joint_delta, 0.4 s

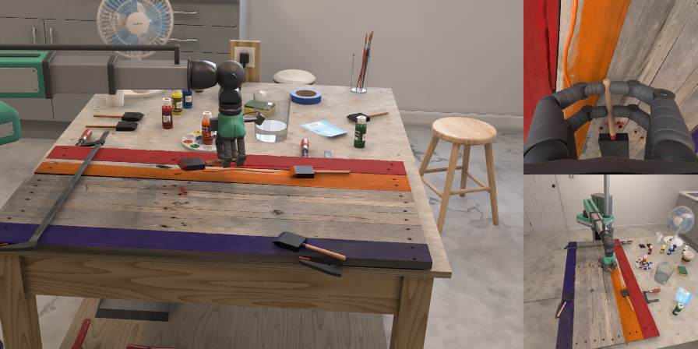R joints -52 130 159 1 -89 77, 520 611 86, 0 1 -100, 91 -43 -1, 3, tips 18 -13 128, 18 5 128, -18 8 126, -18 -11 126. Torso joints 782. Camera 1855 -496 874, -67 61 -42, 67 75 3

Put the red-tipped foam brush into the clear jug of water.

R479494494460541537497t500512493i500480485m500486491r500515491
